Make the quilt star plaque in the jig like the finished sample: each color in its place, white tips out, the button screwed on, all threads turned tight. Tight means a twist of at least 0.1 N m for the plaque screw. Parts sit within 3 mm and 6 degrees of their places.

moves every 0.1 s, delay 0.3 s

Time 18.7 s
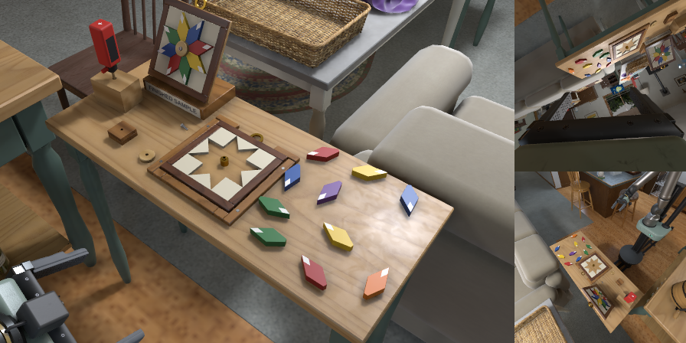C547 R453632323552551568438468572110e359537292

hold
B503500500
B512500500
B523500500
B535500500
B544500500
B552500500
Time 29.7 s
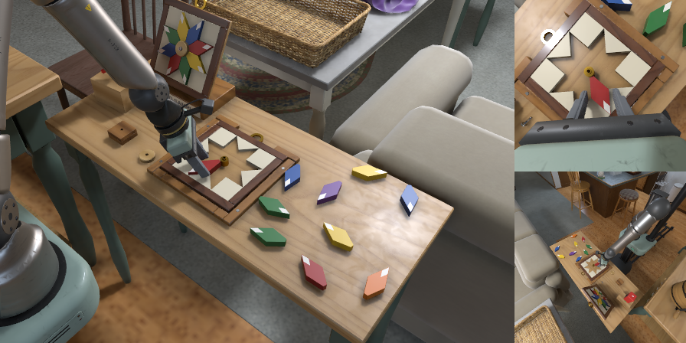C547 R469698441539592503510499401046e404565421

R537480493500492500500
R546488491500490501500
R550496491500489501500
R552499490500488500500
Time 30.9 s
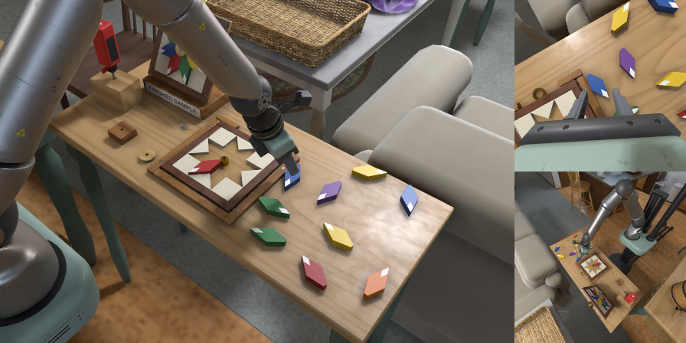C547 R521688431533593518549499413046e456564387

R551500489500488501500e537530464
R551501489500488500500
R550501491500489500500
R550501490500489500500
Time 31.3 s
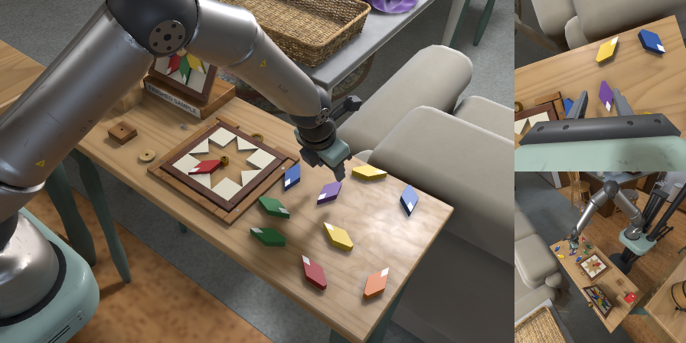C547 R544688425528593524564500423046e474575371

R549503490500489500500
R545509491500490500500
R537514493500492499500
R523516496500495499500
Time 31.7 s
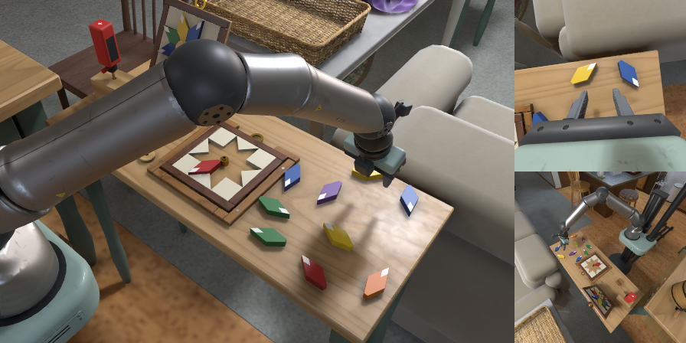C547 R567688421523593528577500436046e486594363

R511514498
R504508500501499499500
hold
hold
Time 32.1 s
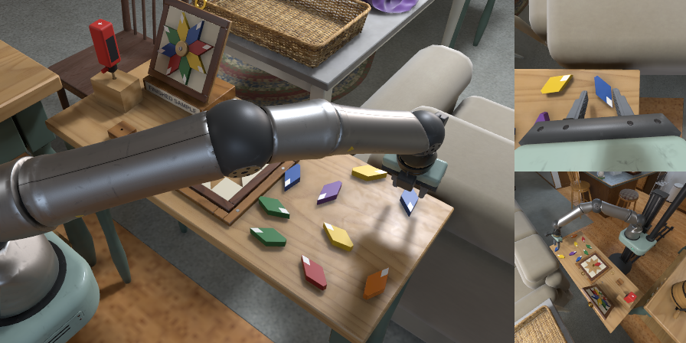C547 R580695418520593530583500444046e491610364

R500501500
R501505500
R501508501
R500509501
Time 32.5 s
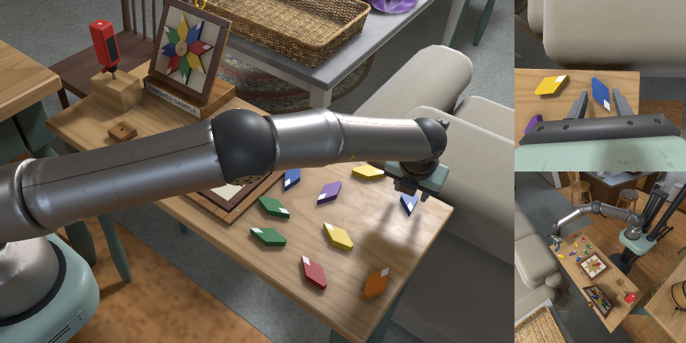C547 R580696418520593531583500445046e491611364

R500508500
R501505500
hold
hold
